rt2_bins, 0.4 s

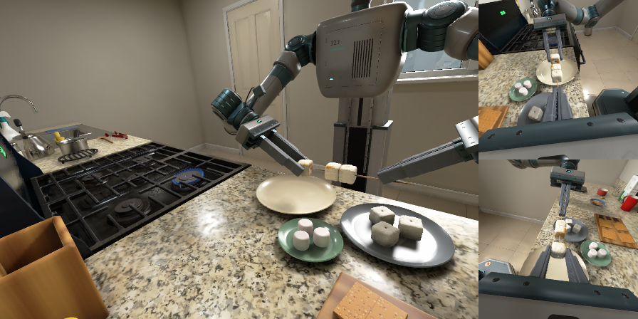R 631 63 87, -8 82 -57, 100 10 0, 36. L 614 235 97, 8 -82 -57, -100 -10 0, 2. Camera 1071 296 308, -66 -66 -36, -67 73 -11

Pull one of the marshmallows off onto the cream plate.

0 147 127 93 128 128 128 186 128 128 128 128 128 128 255
